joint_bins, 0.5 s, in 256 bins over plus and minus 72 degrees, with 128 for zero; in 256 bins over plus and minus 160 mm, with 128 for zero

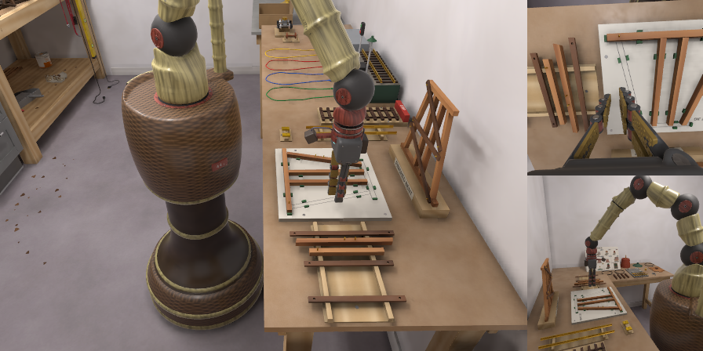R joints -7 21 33 87 1 38 -42, 609 78 75, 0 1 -100, -75 66 0, 17. Torso joints 259. Camera 1008 -526 690, -58 52 -63, 67 74 -1

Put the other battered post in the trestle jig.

139 146 121 108 128 138 117 33 128
